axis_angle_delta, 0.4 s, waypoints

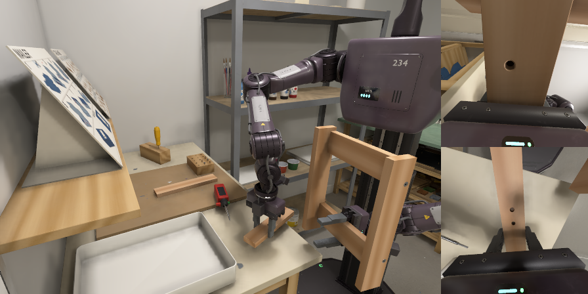R 503 -116 48, -1 0 -100, -12 99 0, 43. L 471 52 127, 92 -39 4, -4 -1 100, 59. Base. Camera 1003 311 574, -57 -74 -36, -79 61 -1

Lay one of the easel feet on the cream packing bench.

right position: 2.2 8.2 -1.3; rotation: -0.02 -0.01 -1.00 18.3; gripper: 3.4
left position: 0.0 0.1 0.1; rotation: 0.63 0.77 -0.10 0.4; gripper: 4.9
base: 0.0 0.0 0.0
